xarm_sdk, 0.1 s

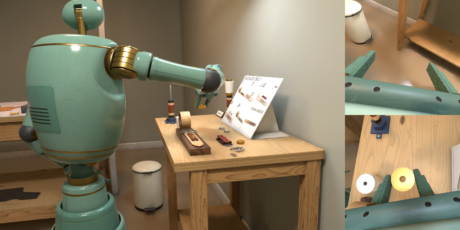R 596 -248 989, 30 50 -81, 85 -52 -1, 46. L 295 226 599, 81 -22 -54, -33 -94 -12, 110. Base. Camera -703 -976 1201, 80 57 -17, 57 -82 -4
right.set_servo_cartesian([595.5, -248.4, 989.0, -179.5, -36.0, 58.4])
right.set_gripper_position(356)
left.set_servo_cartesian([295.5, 225.6, 599.3, -167.8, -56.8, -29.9])
left.set_gripper_position(850)
base.move(0.0, 0.0, 0.0)

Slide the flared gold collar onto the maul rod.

right.set_servo_cartesian([614.6, -225.8, 1037.5, -179.7, -36.0, 58.4])
right.set_gripper_position(270)
left.set_servo_cartesian([295.4, 225.6, 599.3, -167.8, -56.8, -29.8])
base.move(0.0, -0.1, 0.0)
